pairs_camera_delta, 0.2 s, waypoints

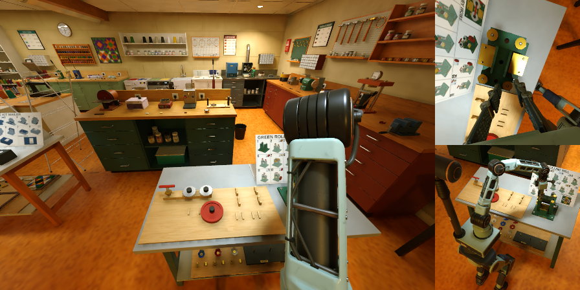R 399 158 659, -1 84 54, 57 45 -69, 35. Base. Camera 677, 0 -84 -54

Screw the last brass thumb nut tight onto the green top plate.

position x=+0 y=+0 z=+0 rotation rx=+0.0 ry=-22.3 rz=-14.2 | base forward=+0 left=+0 turn_left=+0.0
